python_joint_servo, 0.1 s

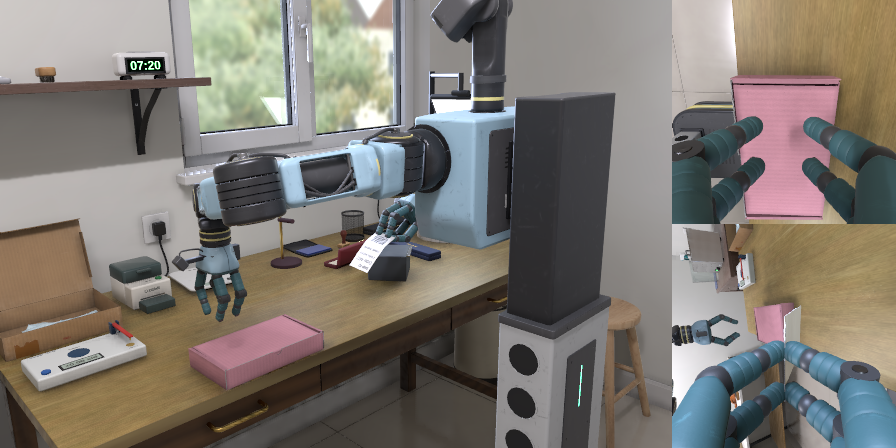R joints 7 57 -26 126 -84 49 -50, 387 -74 188, 16 86 -48, -7 -47 -88, 0, tips 19 -5 131, 19 7 130, -19 6 130, -19 -5 130. L joints 94 91 -107 115 -96 78 25, 376 412 137, 0 0 -100, 100 0 0, 30, tips 19 22 131, 19 -24 131, -19 -23 131, -19 23 131. Torso joints 692. Base. Camera -616 979 584, 73 -64 -25, -67 -74 -3
right.servo_j([0.124, 0.991, -0.451, 2.207, -1.467, 0.859, -0.879])
right.gripper.move(0.000)
right.move_thumb(0.019, -0.005, 0.131)
right.move_index(0.019, 0.007, 0.130)
right.move_middle(-0.019, 0.006, 0.130)
right.move_ring(-0.019, -0.005, 0.130)
left.servo_j([1.632, 1.583, -1.863, 2.009, -1.675, 1.364, 0.441])
left.gripper.move(0.030)
left.move_thumb(0.019, 0.022, 0.131)
left.move_index(0.019, -0.024, 0.131)
left.move_middle(-0.019, -0.023, 0.131)
left.move_ring(-0.019, 0.023, 0.131)
torso.move(0.692)
base.move(0.000, 0.000, 0.000)

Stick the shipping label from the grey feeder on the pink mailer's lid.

right.servo_j([0.415, 0.740, -0.713, 2.086, -1.631, 1.010, -0.772])
right.move_thumb(0.019, 0.004, 0.127)
right.move_index(0.019, -0.006, 0.123)
right.move_middle(-0.019, -0.007, 0.123)
right.move_ring(-0.019, 0.008, 0.122)
left.servo_j([1.630, 1.583, -1.865, 2.007, -1.675, 1.360, 0.440])
left.gripper.move(0.029)
left.move_index(0.019, -0.023, 0.131)
torso.move(0.693)
